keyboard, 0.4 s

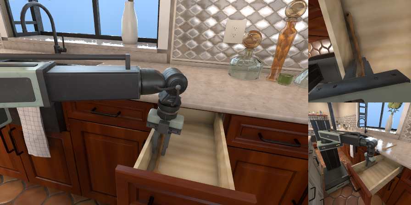R 34 415 505, -11 99 3, 97 12 -21, 22. Camera 1201, 2 42 91, 100 -4 0

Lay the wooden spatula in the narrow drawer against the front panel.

> f18
